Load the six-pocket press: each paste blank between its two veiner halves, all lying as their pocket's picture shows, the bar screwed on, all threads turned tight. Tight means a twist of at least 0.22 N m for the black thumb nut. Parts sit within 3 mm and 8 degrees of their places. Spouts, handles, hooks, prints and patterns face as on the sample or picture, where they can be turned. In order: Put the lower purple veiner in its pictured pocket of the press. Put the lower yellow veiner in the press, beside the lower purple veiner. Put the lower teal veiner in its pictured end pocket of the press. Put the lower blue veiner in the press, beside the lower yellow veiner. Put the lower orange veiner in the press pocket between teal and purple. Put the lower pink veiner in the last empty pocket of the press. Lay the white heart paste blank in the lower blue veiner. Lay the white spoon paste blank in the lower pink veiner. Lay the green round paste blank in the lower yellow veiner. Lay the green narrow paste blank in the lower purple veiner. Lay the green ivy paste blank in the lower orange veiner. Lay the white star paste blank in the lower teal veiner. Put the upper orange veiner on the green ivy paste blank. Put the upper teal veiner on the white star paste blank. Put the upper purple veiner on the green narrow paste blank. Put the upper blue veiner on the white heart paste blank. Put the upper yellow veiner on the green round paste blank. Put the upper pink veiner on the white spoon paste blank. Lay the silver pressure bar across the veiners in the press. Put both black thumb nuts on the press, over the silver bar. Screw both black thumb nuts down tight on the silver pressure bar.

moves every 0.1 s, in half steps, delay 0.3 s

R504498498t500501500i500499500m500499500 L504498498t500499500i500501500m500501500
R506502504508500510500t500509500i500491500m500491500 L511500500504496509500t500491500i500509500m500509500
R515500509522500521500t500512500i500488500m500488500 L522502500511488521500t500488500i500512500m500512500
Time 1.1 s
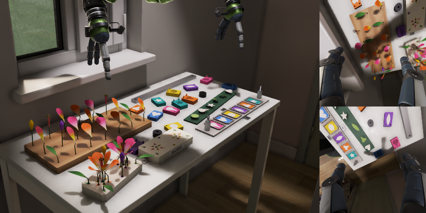C525 R576595614500600500455500589126t500425646i512574647m488574647e629513574 L456595519500600500545500411126t500575645i512426647m488426647e527521502

R526498511534500534500t500511500i500489500m500489500 L533504501517482534500t500489500i500511500m500511500
R540494518540498538500t500510499i500490499m500490499 L553504502523470540500t500489500i500511500m500511500
R565492540533496527500t500511500i500489500m500489500 L587510505530448540500t500489500i500511500m500511500
R587492563528496514500t500511500i500489500m500489500 L622520511537422532500t500489500i500511500m500511500
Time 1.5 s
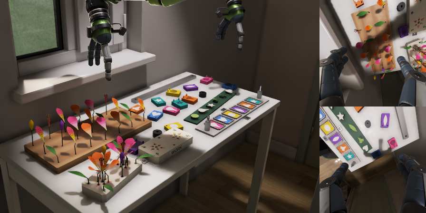C525 R576596616494600506455492589112t500435646i512564647m488564647e632516572 L457596520494600503548505412112t500566646i512436647m488436647e530523501

R611492573525496507500t500512500i500488500m500488500 L650528517542404517500t500489500i500511500m500511500
R630494562525494503500t500511500i500489500m500489500 L663530520541392500500t500489500i500511500m500511500
R647492534528494499500t500505500i500496500m500496500 L668530522536388483500t500499500i500501500m500501500
R656490504526492495500t500501500 L670530522526386465500t500489499i500508499m500508499
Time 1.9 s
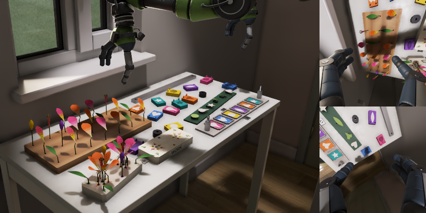C525 R586594622480595523457470585087t500447646i512551647m488551647e647529562 L470598521471595513568530433087t500553646i512448647m488448647e551535493

R660488483526492494500t500505500i500496500m500496500 L670532522515384448500t500496500i500504500m500504500
R660488472522492491500t500517498i500487499m500487499 L665532521505386439500t500489499i500509500m500509500
R656488469518494486500t500501500i500499500m500499500 L652530521497392441500t500501500i500501500m500501500
R655490467515494483500t500497500i500501500m500501500 L631526518492406451500
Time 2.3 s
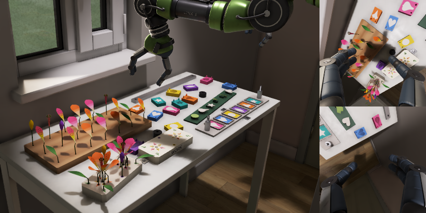C525 R608593629479591536453458578073t500454646i512545647m488545647e661535554 L496603525470595512595531490070t500543646i512457647m488457647e573540484

R654490463511492480500i500505500m500505500 L598518515494430470500
R655490461507492480500 L565512510497454484500
R653488457503492477500 L534506503500476494500
R652488453499492477500
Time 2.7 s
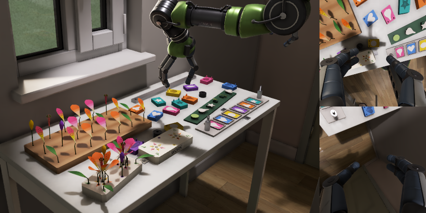C525 R633591624483588544447454572065t500459646i512541647m488541647e674540538 L520608528496600501589503545065t500541645i512460647m488460647e581540479

R651488451494492476500
R649488452490492476500
R648488450484490477500
R646490449481490480500
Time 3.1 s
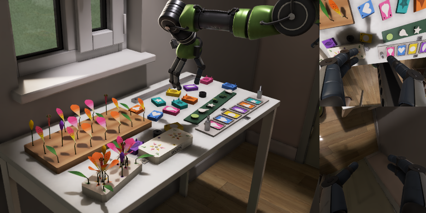C525 R658590617491589545439460568068t500457646i512542647m488542647e681540525 L526609529500600500582500558066t500542646i512459647m488459647e586540477

R636490451478490483500 L502498499
R617492459477492488500
R587494470479494491500
R559496480485496495500
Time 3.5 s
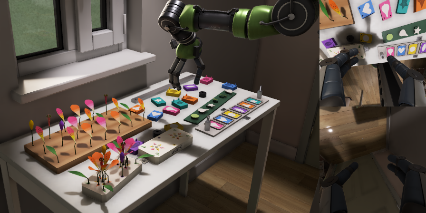C525 R682588610499593537431472567068t500457646i512542647m488542647e681539516 L526609529500600500582500558066t500542646i512459647m488459647e586540477

hold
hold
hold
hold
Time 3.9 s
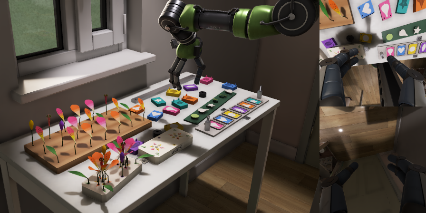C525 R695587605501596527428482567068t500457646i512542647m488542647e678539516 L526609529500600500582500558066t500542646i512459647m488459647e586540477

L501500497
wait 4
L501498497
hold
hold
hold
B501501502
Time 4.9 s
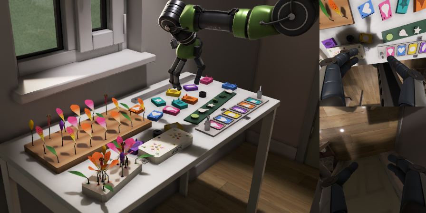C525 R696587604502597526428483567068t500457646i512542647m488542647e678539516 L526609529500600500582500558066t500542646i512459647m488459647e586540477

B505504511
B512510527
B520517544
B527522558
B531526567
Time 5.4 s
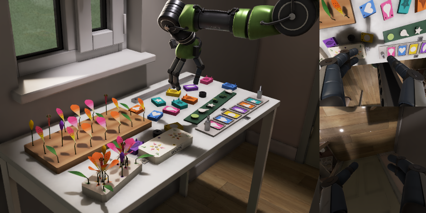C525 R693587606501596526426483565068t500457646i512542647m488542647e677539517 L525609527500600500580500559066t500542646i512459647m488459647e585540477

B532528571
B531528570
B528525565
B524521555
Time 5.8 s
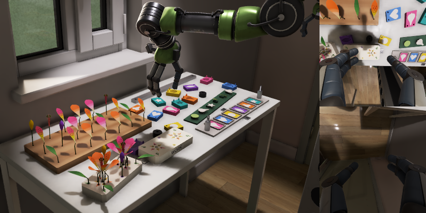C525 R658587619497597526416483552068t500457646i512542647m488542647e660539527 L505609512500600500569500572066t500542646i512459647m488459647e576540474

B517515540
B510508523
hold
hold
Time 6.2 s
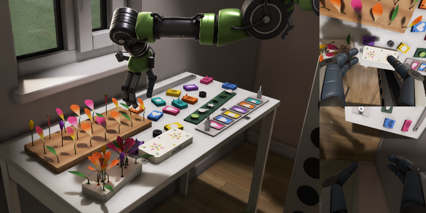C525 R619587625493597525408483536068t500457646i512542647m488542647e637539536 L488609494501600500555500583066t500542646i512459647m488459647e564540467

hold
hold
hold
hold
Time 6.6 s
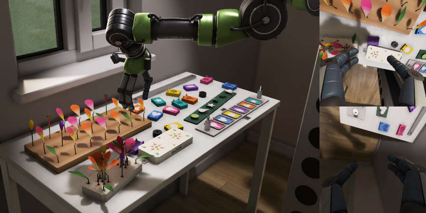C525 R615587626492597525408483534068t500457646i512542647m488542647e632539537 L487609491500600500553500585066t500542646i512459647m488459647e563540466

hold
hold
L504498498
hold
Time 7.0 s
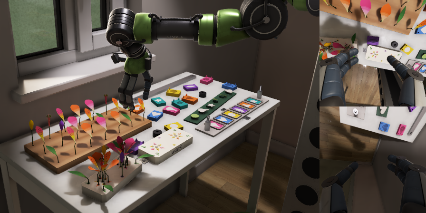C525 R615587626492597525407483534068t500457646i512542647m488542647e632539537 L487609491500600500553500585066t500542646i512459647m488459647e562540466

hold
hold
hold
R501502497 L501504497
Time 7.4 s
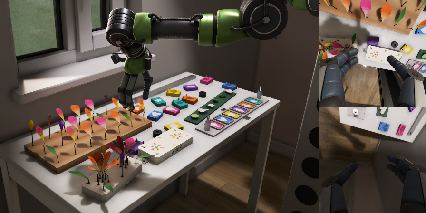C525 R615587626491597525408483534068t500457646i512542647m488542647e632539537 L487609491500600500553500585066t500542646i512459647m488459647e562540466

R502516499e500516500 L502516499e500516500
R502534499e500534500 L502532499e500534500
R502550499e500550500 L502548499e500550500
R502556499e500556500 L502554499e500556500
R502550499e500556500 L502550499e500556500
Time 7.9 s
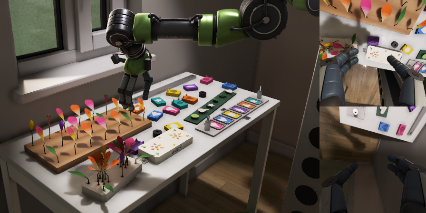C525 R615588626492597525408483534068t500457646i512542647m488542647e632540537 L487610491500600500553500585066t500542646i512459647m488459647e562540466

R502536499e500540500 L502536499e500540500
hold
hold
hold
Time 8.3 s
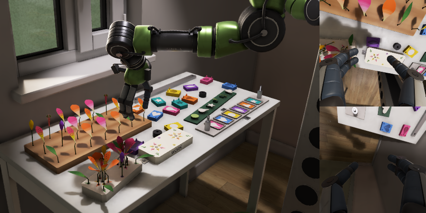C525 R615596626492597525408483534068t500457646i512542647m488542647e632548537 L487618491500600500553500585066t500542646i512459647m488459647e562549466

R501500497 L502508499
L498542501
L497578503
L498600505
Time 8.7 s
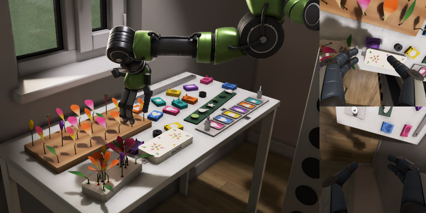C525 R615598626492597525408483534068t500457646i512542647m488542647e632551537 L487620491500600500553500585066t500542646i512459647m488459647e562551466

L497596503
L501576502
L500554500
L504532498
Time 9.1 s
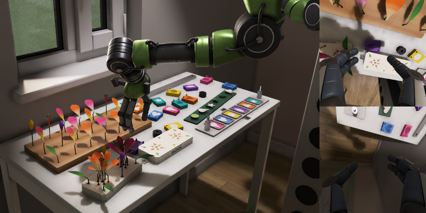C525 R615598626491597525408483534068t500457646i512542647m488542647e632551537 L487630491501600500553500585066t500542646i512459647m488459647e560551466

hold
hold
hold
hold
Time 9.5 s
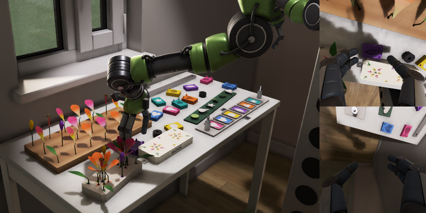C525 R615598626492597525408483534068t500457646i512542647m488542647e632551537 L486640492500600500553500585066t500542646i512459647m488459647e556552467

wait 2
L500512500
L500526500
L500534500501498502500
L502532499
L504524498
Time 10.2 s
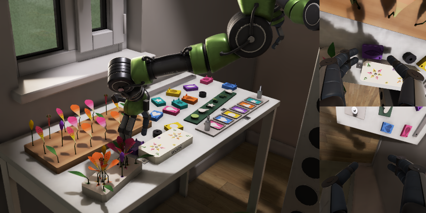C525 R615598626492597525408483534068t500457646i512542647m488542647e632551537 L487641492500600500553500585066t500542646i512459647m488459647e556552467

L502518499
hold
hold
hold
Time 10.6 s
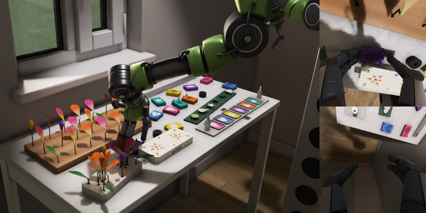C525 R615598626492597525408483534068t500457646i512542647m488542647e632551537 L487646492500600500553500585066t500542646i512459647m488459647e554552467

hold
Lt500496500i500504500m500504500
Lt500495500i500505500m500505500
Lt500495500i500505500m500505500
Lt500499500i500501500m500501500
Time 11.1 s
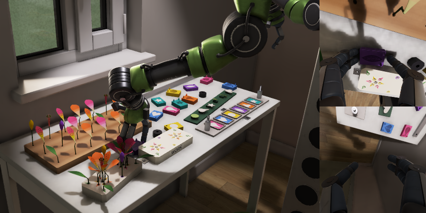C525 R615598626492597525408483534068t500457646i512542647m488542647e632551537 L486648492500600500553500585066t500542646i512459646m488459646e553552467

Lt500491498i500507499m500507499
Lt500498500i500502500m500502500
Lt500491498i500507499m500507499
Lt500490498i500508499m500508499
L502496499
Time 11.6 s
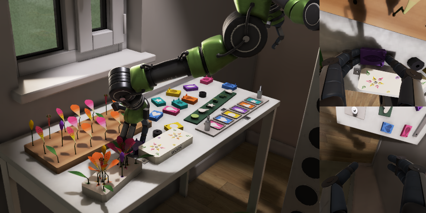C525 R615598626492597525408483534068t500457646i512542647m488542647e632551537 L486648492500600500553500585054t500536645i512465646m488465646e553552467

L502482499t500492499
L504464500500502500500t500494500i500506500m500506500
L516440508500508500500t500495500i500505500m500505500
L533426521500516500500t500496500i500504500m500504500
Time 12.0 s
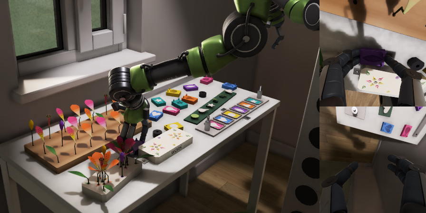C525 R615598626492597525408483534068t500457646i512542647m488542647e632551537 L486648492500600500553500585052t500534645i512465646m488465646e553552467

L563430545500532500500t500496500i500503500
L591446566500546500500t500497500m500503500
L614468584500558500500t500498500i500502500m500502500
L625484595502562499500
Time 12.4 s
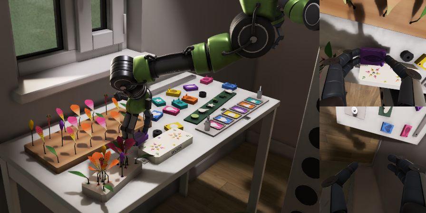C525 R615598626492597525408483534068t500457646i512542647m488542647e632551537 L489639494499600500557500582053t500535645i512465647m488465647e558552466

L631494599502566499500
L633498600502568499500
L633500600502568499500m500502499
L635500599501568497500
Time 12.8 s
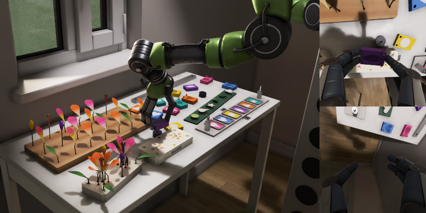C525 R615598626492597525408483534068t500457646i512542647m488542647e632551537 L506633507499600500579501562054t500536646i512465647m488465647e566551462

L636500601501568497500
L634500602501570497500m500503500
L634500602501570497500t500496499i500503499
L635500604501568497500i500504499
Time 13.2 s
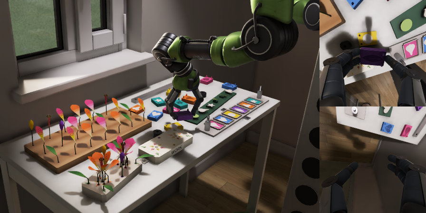C525 R615598626492597525408483534068t500457646i512542647m488542647e632551537 L527633523499600500596501529054t500536646i512465647m488465646e565550456

L637500603501568497500
L637500603502568499500
L637500603502568499500i500503500
L634502602501568497500
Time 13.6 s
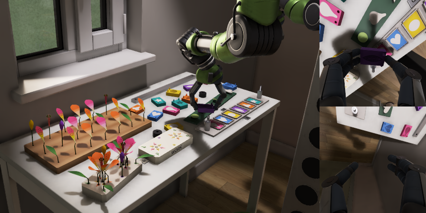C525 R615598626492597525408483534068t500457646i512542647m488542647e632551537 L548633539499600500600501491053t500536645i512465647m488465647e557551461

L625512595501564497500
L611524583501556497500
L585534562499542498500
L556538541499528498500
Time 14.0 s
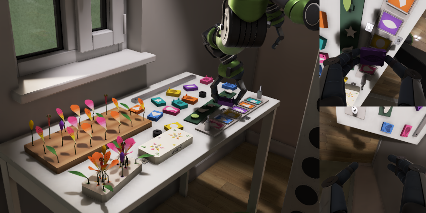C525 R615598626492597525408483534068t500457646i512542647m488542647e632551537 L569634555499600500589501455053t500535645i512465647m488465647e555551478

L530528520500516500500
L514514507502508499500
hold
hold
